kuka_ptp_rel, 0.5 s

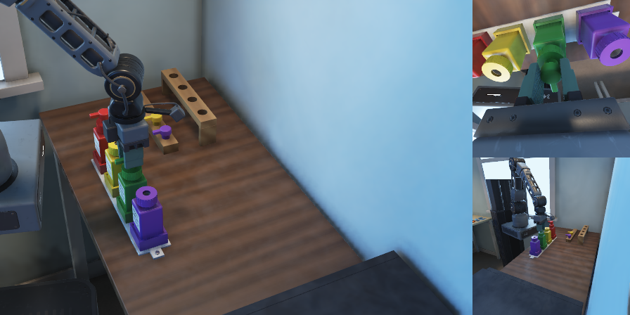R joints 10 6 132 0 42 -24, 375 -57 920, 0 -1 -100, 25 -97 1, 27. Torso joints 458. Base. Camera 345 -1092 1728, 19 76 -62, 98 -20 5

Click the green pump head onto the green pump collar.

PTP_REL {A1 -0.03, A2 -0.22, A3 0.05, A4 -0.05, A5 0.08, A6 0.06}
GRIP(43.7)
